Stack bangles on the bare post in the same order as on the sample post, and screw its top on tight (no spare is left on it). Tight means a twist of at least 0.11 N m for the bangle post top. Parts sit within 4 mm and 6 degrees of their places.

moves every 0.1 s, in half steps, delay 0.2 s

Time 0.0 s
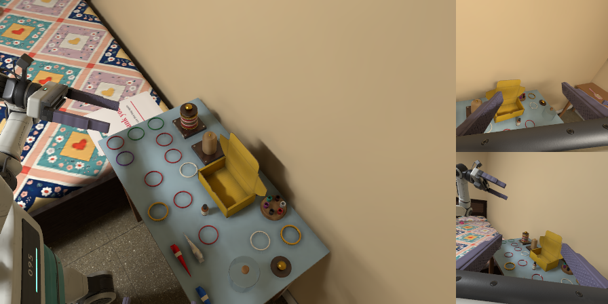C554 R477686287505507600600500495128e443750215 L439659389596529496509457410128e354701429

hold
L500498500
L504494502498498497500
L509486506496498493500
L515476509494496490500
L518466514490494485500
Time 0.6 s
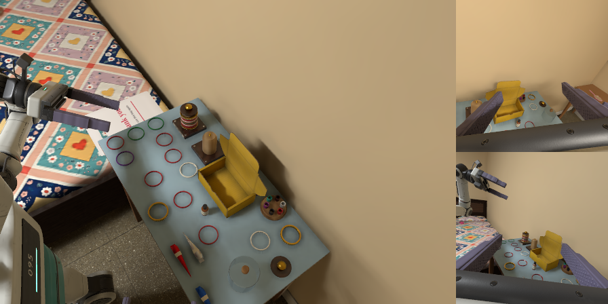C554 R477686287505507600600500495128e443750215 L440658389596528496509456411128e354701429

L522458517489492479500
L526448522487490475500
L525438525487490472500
L524430527487492468500
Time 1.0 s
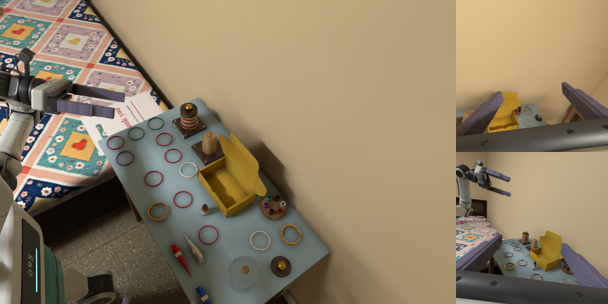C554 R477686287505507600600500495128e443750215 L445650393599515500507448415128e355702429

L521426529487492464500e507514500
L516420530486492459500e506510498
L512416526489494457500e506508498
L506414520493498455500e506510498
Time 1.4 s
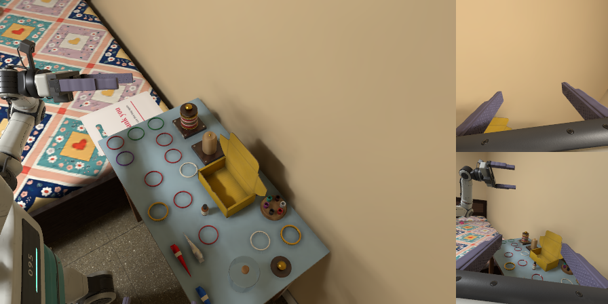C554 R477686287505507600600500495128e443750215 L450634399599490506499438421128e355702429

L499416513497500454500e509512499
L492420503500504455500e509510499
L488426489505508455500e511510498
L483436473513510457500e511512498
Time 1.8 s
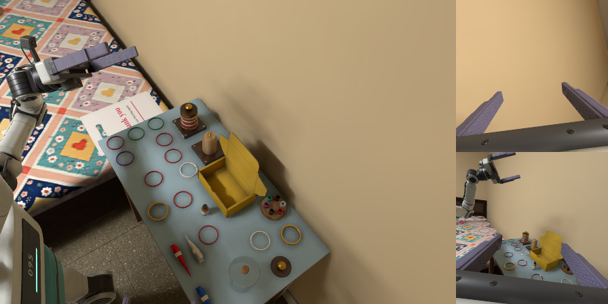C554 R477686287505507600600500495128e443750215 L451615403590458508478439424128e356703429

L481450455519514459500e506512498
L482466441525518465500e506510498
L484486422532522473500e506510498
L487508409538524478500e508510497
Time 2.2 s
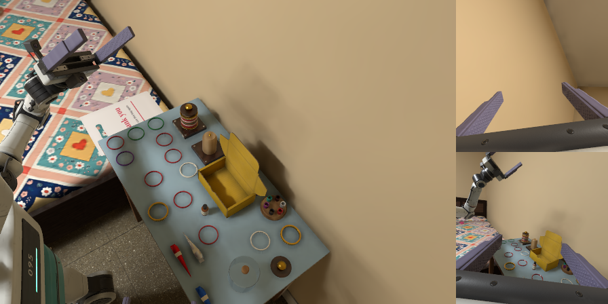C554 R477686287505507600600500495128e443750215 L447603395573432494454458422128e358705429

L495536399544524487500e508514497
L505564395549524495500e503510498
L513590397553524505500e497506499
L522616403555522515500e502506499
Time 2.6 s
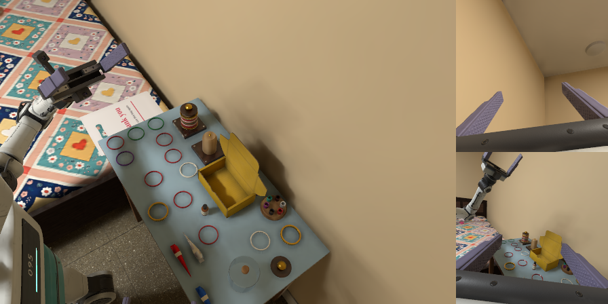C554 R477686287505507600600500495128e443750215 L445607375559430461436489424128e359707428

L528638416555518524500e502506499
L533656437555512531500e499504498
L535670459554508537500e499502498
L534676479552504541500e499502498
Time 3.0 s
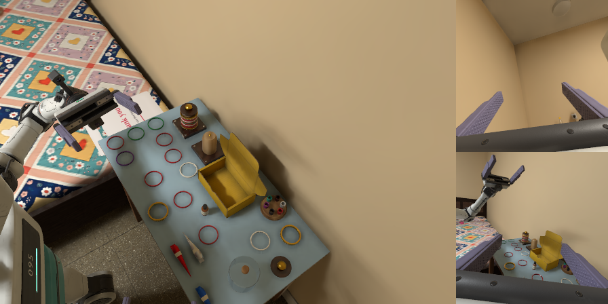C554 R477686287505507600600500495128e443750215 L450634355558460428425509435128e360709428

L531676500549498545500e502502499
L526672519547494544500e500500500
L520662535542490544500e500500500
L511648547539486544500e500500500
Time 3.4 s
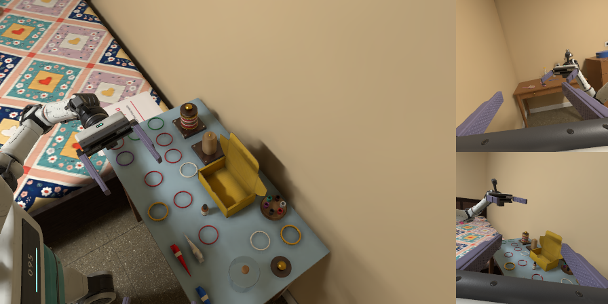C554 R477686287505507600600500495128e443750215 L457672352561508422421508439128e360711427

L504634554537484540500e500500500
L500616559532482536500e500500500
L494600558527482532500e502502499
L492582555523484528500e504500500
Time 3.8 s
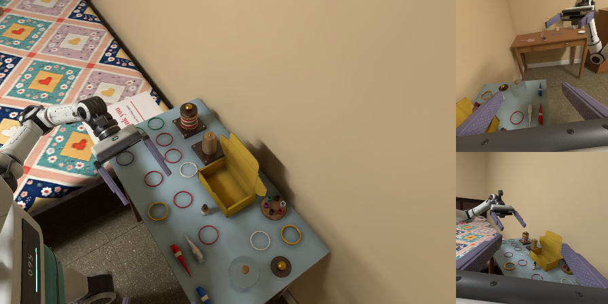C554 R477686287505507600600500495128e443750215 L460704362560548436426502432128e360712427

L490564549519486523500e503500501
L491550541516488518500e500500500
L491538531513490513500e502500499
L494524520508494509500e504500500
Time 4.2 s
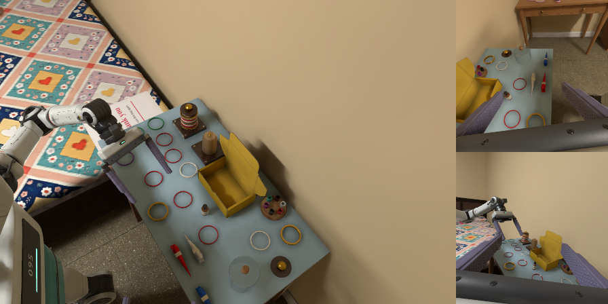C554 R477686287505507600600500495128e443750215 L458721374555569452435500424128e360713427

L496510509503496505500
hold
hold
hold
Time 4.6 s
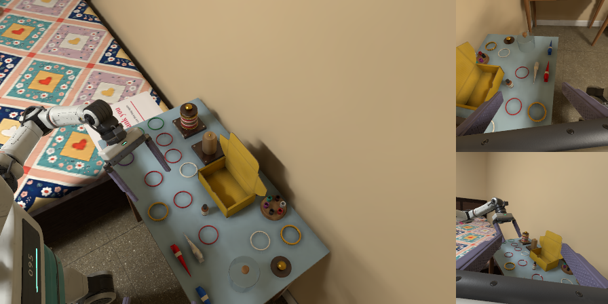C554 R477686287505507600600500495128e443750215 L457726378553574458438500421128e359713427

hold
L500518500500500500493
L500540500500500500480
L502566499
L502586499500502500469
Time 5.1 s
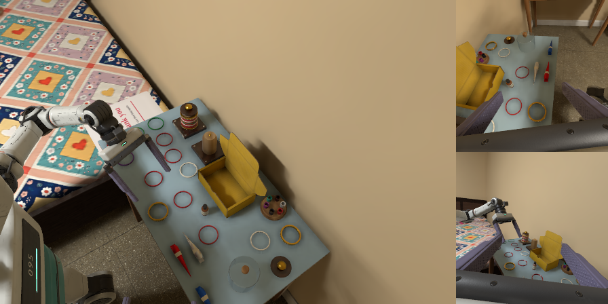C554 R477686287505507600600500495128e443750215 L457727378553574458438500421128e359713427

L499598498
L500602500503500501493
L500598500
L500590500500500500497
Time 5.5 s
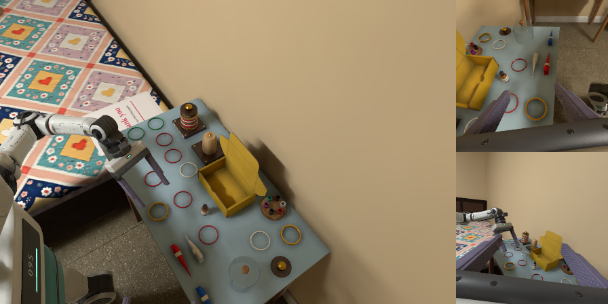C554 R477686287505507600600500495128e443750215 L457745378552574458438500422097e353717425

L498570501
L500544500
L500520500
L498506501
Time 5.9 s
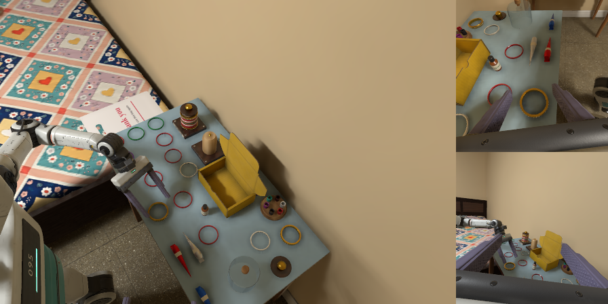C554 R477686287505507600600500495128e443750215 L457764378552574458437500422087e349723421

hold
hold
hold
hold
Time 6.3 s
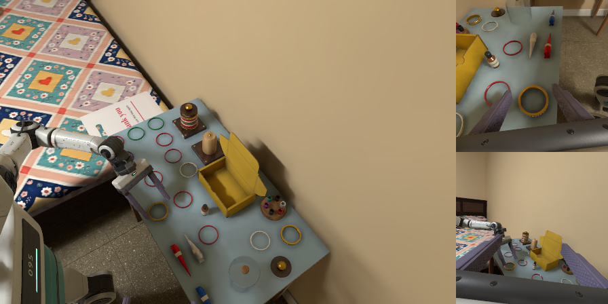C554 R477686287505507600600500495128e443750215 L457767378552574458438500422087e348724421

L502512499
L503524498
L505530497
L504530500
L503526501
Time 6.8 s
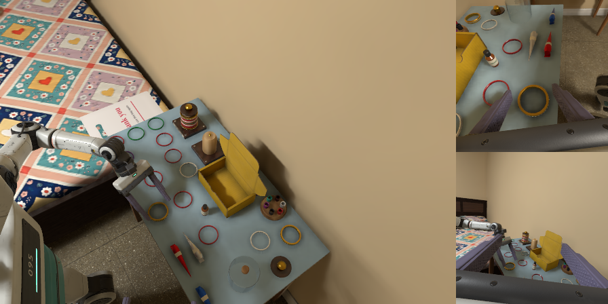C554 R477686287505507600600500495128e443750215 L457769377552574458438500422087e349725420

L500520500
L500510500
hold
hold
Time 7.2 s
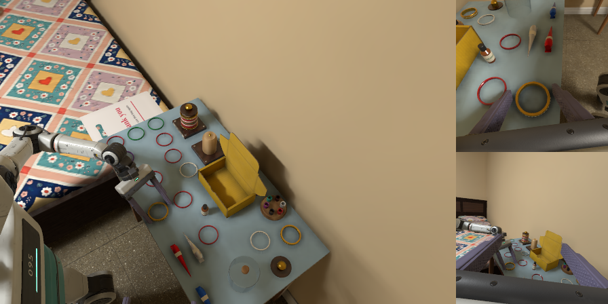C554 R477686287505507600600500495128e443750215 L458775377552574458438500422087e349728419

L500500500500500500485
hold
hold
hold
hold
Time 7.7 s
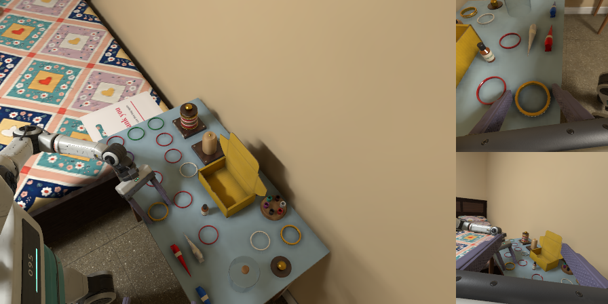C554 R477686287505507600600500495128e443750215 L458776377552574458438500422081e349728419

hold
L500500500500500500497
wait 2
L501482502e500498500
L503464505500498500500e503492505
L510448520500494500500e507482512
L520438539500488500500e511478514
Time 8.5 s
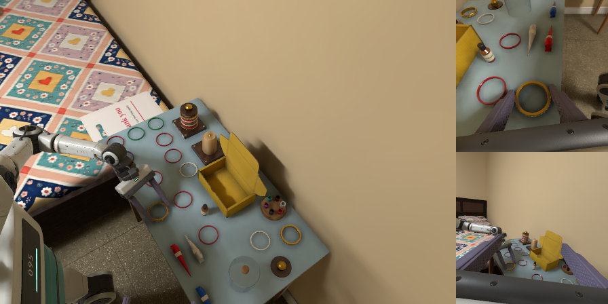C554 R477686287505507600600500495128e443750215 L458774377552574458438500422075e349728419

L532444562500480500500
L541456580500474500500
L545464587500472500500
L545464587500472500500
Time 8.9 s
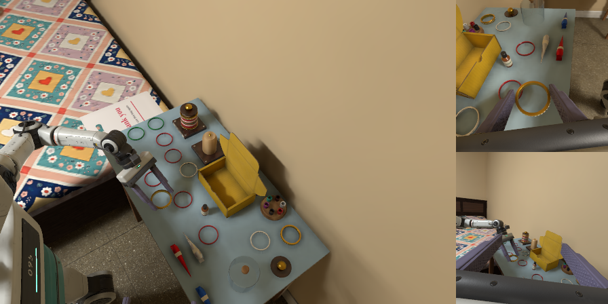C554 R477686287505507600600500495128e443750215 L462762386556574464445500416075e351724421

L545464587500472500500
L544464588500472500500
L544464588502472499500
L544464588502474499500
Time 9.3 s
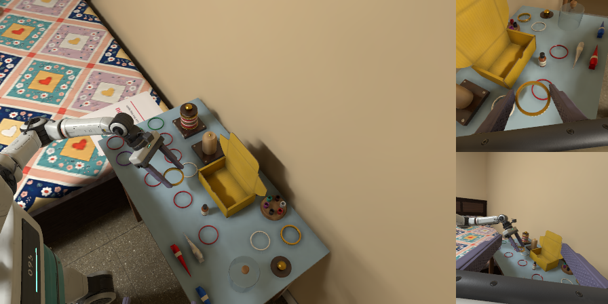C554 R477686287505507600600500495128e443750215 L473754405562575476464500407075e358722423

L544466588502474499500
L547468586502472499500
L553474585500472500500
L558484581500476500500
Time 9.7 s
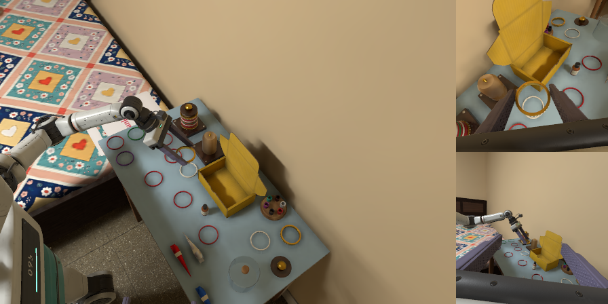C554 R477686287505507600600500495128e443750215 L482746425566574489484500401075e368721424

L560494573502480499500
L561502563502482499500
L549506545502486499500
L531506527502492499500
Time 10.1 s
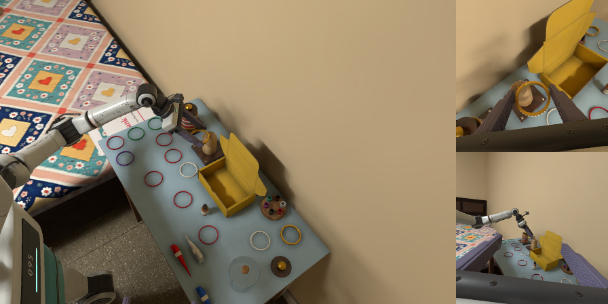C554 R477686287505507600600500495128e443750215 L495742443567575501502499400075e383719422

L516504514
hold
hold
L498500501
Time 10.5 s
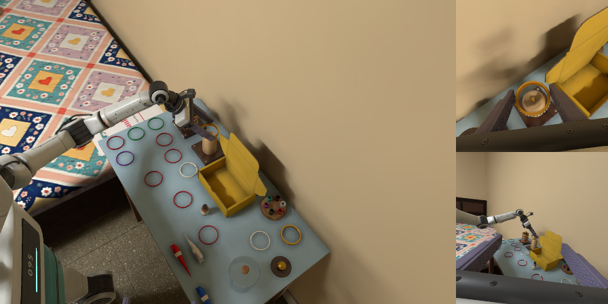C554 R477686287505507600600500495128e443750215 L503743450566575505508499400075e392717420

hold
hold
L502514499
L502528499
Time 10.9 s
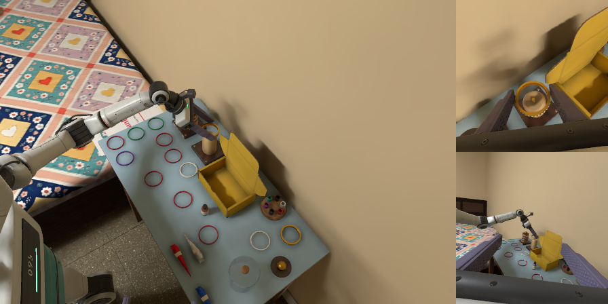C554 R477686287505507600600500495128e443750215 L503743450567574506509500400075e391717420

L502536499
L502536499
L500538500e497520492
L500540500
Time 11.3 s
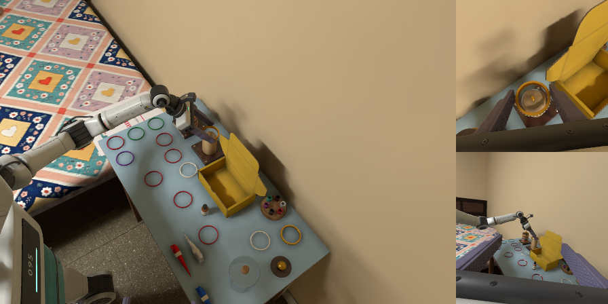C554 R477686287505507600600500495128e443750215 L503748450567574506509500400075e391719419

L500550500
L500556500
L500560500
L500554500
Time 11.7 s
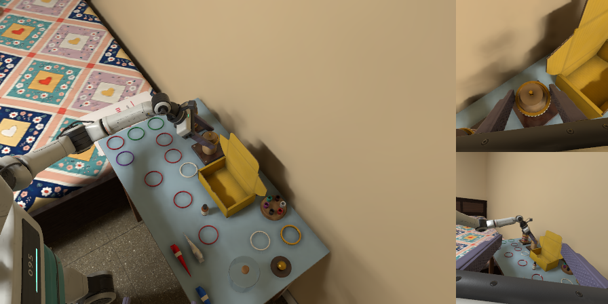C554 R477686287505507600600500495128e443750215 L503758450567574506508500400075e390723418

L499542498
L500528500500498500512
L500514500
hold
